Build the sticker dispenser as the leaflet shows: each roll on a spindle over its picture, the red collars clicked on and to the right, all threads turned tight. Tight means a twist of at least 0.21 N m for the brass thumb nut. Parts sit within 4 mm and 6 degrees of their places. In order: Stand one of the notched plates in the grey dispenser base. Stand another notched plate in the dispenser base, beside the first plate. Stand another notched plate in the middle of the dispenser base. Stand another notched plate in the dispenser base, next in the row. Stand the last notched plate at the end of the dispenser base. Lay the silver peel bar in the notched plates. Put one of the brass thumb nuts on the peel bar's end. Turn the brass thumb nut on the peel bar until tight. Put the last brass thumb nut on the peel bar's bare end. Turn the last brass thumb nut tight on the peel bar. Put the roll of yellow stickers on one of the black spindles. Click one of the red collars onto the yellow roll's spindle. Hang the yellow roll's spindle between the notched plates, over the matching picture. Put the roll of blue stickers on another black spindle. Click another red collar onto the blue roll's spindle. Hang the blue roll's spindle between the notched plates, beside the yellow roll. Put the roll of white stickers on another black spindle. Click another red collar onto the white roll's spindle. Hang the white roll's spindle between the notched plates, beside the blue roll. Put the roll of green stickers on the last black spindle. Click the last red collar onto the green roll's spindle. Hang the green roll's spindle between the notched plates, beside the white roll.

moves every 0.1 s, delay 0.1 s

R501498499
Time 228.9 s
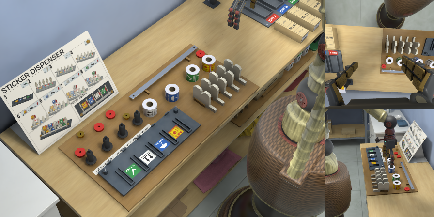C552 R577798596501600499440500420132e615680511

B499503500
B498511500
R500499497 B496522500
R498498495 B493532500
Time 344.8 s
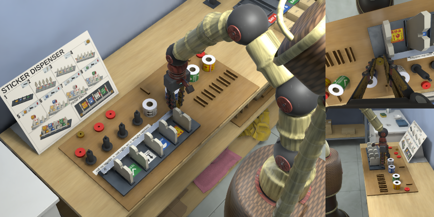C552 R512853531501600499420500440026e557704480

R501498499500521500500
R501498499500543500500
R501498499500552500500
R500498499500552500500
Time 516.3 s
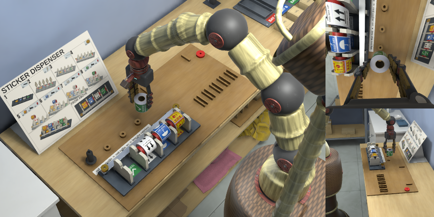C552 R477839523502600500418501557056e542703474

R464494460
R464494460
R464494460
R464494459
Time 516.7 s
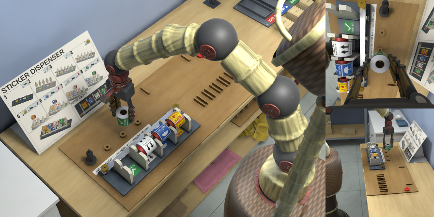C552 R461837506502600500418501557056e535705466

R463494460
R464494460499500501500
R464494460
R466494462
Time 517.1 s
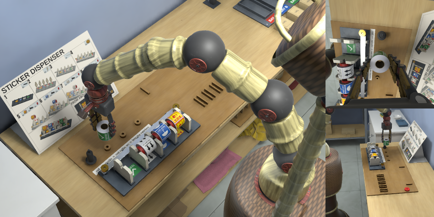C552 R444836489502600500418501557056e527708458

R471496467
R482501479
R493505491
R500504499
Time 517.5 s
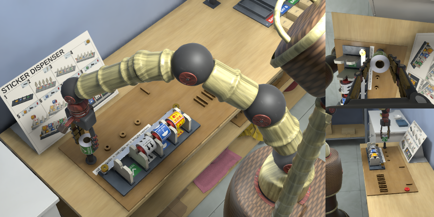C552 R432835475502600500418501557056e520712452

hold
hold
hold
hold
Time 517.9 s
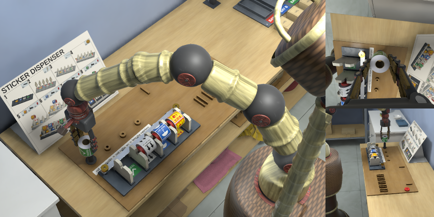C552 R431837475501600499418501557056e519713452

hold
R502498501
R503498502
hold
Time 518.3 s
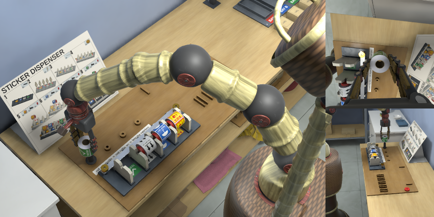C552 R431837475501600499418501557056e519713452

hold
hold
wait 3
R502502500
R503507501
